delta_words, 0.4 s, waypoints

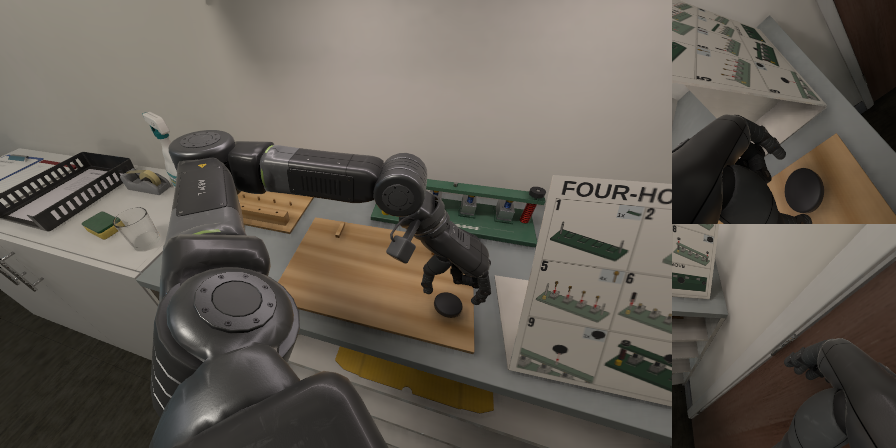R 451 186 -258, 0 100 0, 88 0 47, 96, tips 15 -12 123, 21 106 124, 4 106 125, -13 107 122, -28 104 102. L 169 435 304, 0 100 0, -94 0 33, 41, tips 15 -8 125, 15 -85 126, 6 -43 74, -10 -40 66, -22 -39 59. Base. Head 62 39. Camera 497, -5 66 75, 100 7 0

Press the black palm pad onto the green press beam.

R right 0 L down 16 ccw 1 open 1t500500500i500500500m500500499r500500499l500500500 B500500500 E499500
